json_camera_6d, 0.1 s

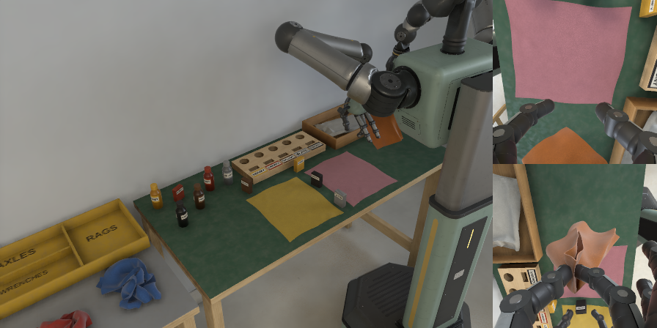R 575 -289 1724, 0 79 62, 57 51 -65, 0, tips 0 -11 146, 23 78 145, 0 5 147, -23 77 145. L 416 -132 1701, 6 82 57, -57 -44 69, 44, tips 0 32 145, 23 -103 129, 0 -30 147, -23 -102 129. Base. Camera 1083, -6 -82 -57
{"right": {"position": [0.575, -0.289, 1.724], "rotation": [0.820, -0.353, 0.450, 0.572, 0.506, -0.646], "gripper": 0.000, "thumb": [0.000, -0.011, 0.146], "index": [0.023, 0.078, 0.145], "middle": [0.000, 0.005, 0.147], "ring": [-0.023, 0.077, 0.145]}, "left": {"position": [0.416, -0.132, 1.701], "rotation": [-0.818, 0.364, -0.445, -0.572, -0.439, 0.693], "gripper": 0.044, "thumb": [0.000, 0.032, 0.145], "index": [0.023, -0.103, 0.129], "middle": [0.000, -0.030, 0.147], "ring": [-0.023, -0.102, 0.129]}, "base": [0.000, 0.000, 0.000]}

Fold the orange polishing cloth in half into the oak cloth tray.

{"right": {"position": [0.575, -0.290, 1.724], "rotation": [0.820, -0.353, 0.450, 0.572, 0.506, -0.646], "gripper": 0.000, "thumb": [0.000, 0.023, 0.123], "index": [0.023, 0.078, 0.144], "middle": [0.000, -0.042, 0.106], "ring": [-0.023, 0.078, 0.145]}, "left": {"position": [0.416, -0.132, 1.701], "rotation": [-0.818, 0.364, -0.445, -0.572, -0.439, 0.693], "gripper": 0.044, "thumb": [0.000, 0.032, 0.145], "index": [0.023, -0.103, 0.129], "middle": [0.000, -0.030, 0.147], "ring": [-0.023, -0.102, 0.129]}, "base": [0.000, 0.000, 0.000]}
